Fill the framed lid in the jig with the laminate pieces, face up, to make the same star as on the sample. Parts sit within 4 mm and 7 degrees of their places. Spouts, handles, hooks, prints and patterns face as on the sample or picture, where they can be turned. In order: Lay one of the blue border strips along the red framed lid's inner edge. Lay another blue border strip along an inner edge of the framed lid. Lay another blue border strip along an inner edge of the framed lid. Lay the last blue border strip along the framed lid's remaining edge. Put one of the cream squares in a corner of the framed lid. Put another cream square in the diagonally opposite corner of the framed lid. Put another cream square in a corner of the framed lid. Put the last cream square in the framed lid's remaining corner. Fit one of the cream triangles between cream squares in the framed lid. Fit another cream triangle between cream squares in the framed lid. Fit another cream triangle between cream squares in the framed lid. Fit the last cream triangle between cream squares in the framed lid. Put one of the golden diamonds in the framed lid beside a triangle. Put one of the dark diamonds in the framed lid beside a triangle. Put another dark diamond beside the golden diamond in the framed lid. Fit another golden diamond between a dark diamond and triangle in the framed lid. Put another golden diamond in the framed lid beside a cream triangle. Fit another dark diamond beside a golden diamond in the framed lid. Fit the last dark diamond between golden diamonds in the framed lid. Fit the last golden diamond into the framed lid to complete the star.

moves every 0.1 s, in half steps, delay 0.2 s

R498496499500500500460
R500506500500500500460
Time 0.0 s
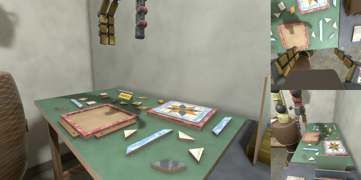C513 R491492346499600500564500423132e407361339

R504518501500500500460
R510540501
R516560500
R521580499501500498460
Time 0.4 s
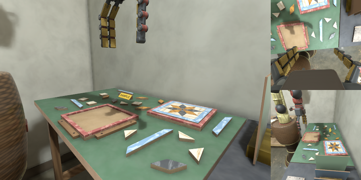C513 R492495346499600500564500423130e409361339

R527590501501500498460
R527596501501500498460
R527598501501498498460
R527598501501498498460
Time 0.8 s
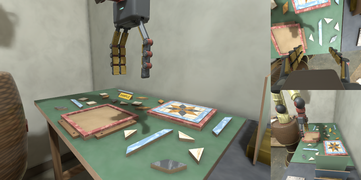C513 R498513346499600500564501423097e423368340

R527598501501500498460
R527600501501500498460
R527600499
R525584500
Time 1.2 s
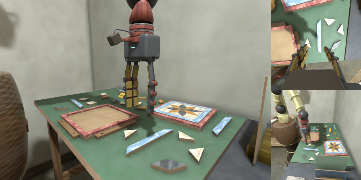C513 R504536347498600500564501423060e440381341

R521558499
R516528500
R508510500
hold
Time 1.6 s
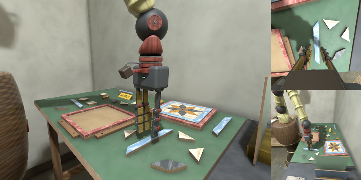C513 R510552347498600500564501424034e453394342

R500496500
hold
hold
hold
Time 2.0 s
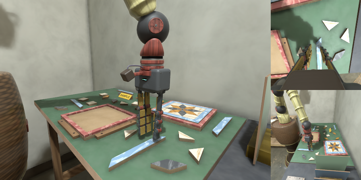C513 R511553347499600500564501424034e454396342

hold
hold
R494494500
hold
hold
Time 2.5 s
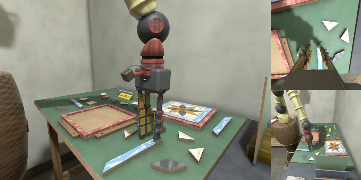C513 R511553347499600500564501424034e454396342

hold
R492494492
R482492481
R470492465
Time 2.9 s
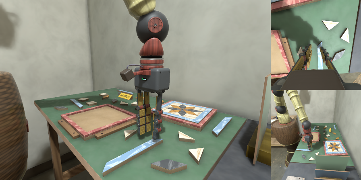C513 R511553347499600500564501424034e454395342

R462496455498498499500
R462500450
R464506455
R472506466500500500500
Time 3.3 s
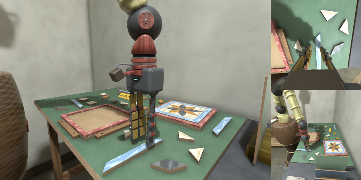C513 R504552339499600500565500424034e451393338

R483504479
R490500491
hold
hold
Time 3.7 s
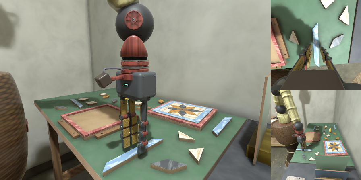C513 R500554332500600500565500424034e450392333

hold
R500506500500500500483
R500514500
R498510499
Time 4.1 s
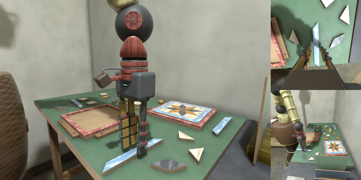C513 R499554332499600500565500424034e450392333

hold
hold
hold
hold
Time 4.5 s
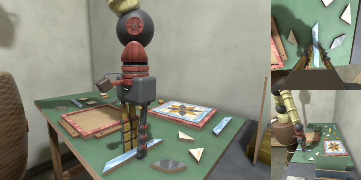C513 R500556332499600500565500424023e451394333

hold
hold
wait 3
R498486501
R497472503
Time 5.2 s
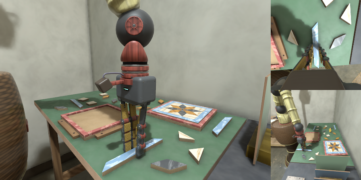C513 R500556332499600500565500424021e451394333

R491456512
R481448526
R471448546500498500500
R462458564
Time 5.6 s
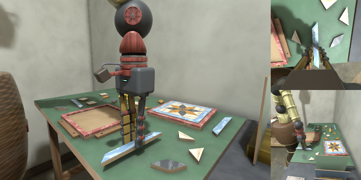C513 R499550334500600500565500424021e448391334

R454474581
R450490588502498501500
R447506591502496501500
R447514589
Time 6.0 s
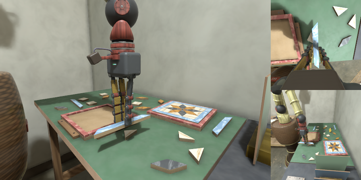C513 R490543349500600499566499425021e440383342

R452520580502498501500
R457520567
R471518546502498501500
R482512528
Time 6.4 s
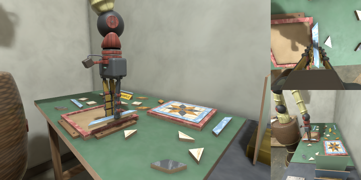C513 R480547367500600499567499426021e436383353

R491506512
hold
hold
hold
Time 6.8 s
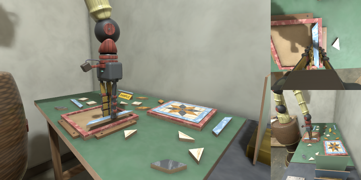C513 R477549373500600499568500427021e436385358

hold
hold
R500498500
hold
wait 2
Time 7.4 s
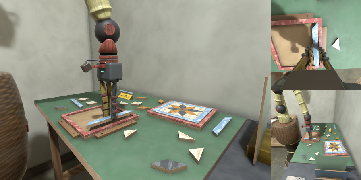C513 R477549372500600500568500427021e436385358

R498500499
R498504499500498500500
R498504499500496500500
R498502499
R498502499
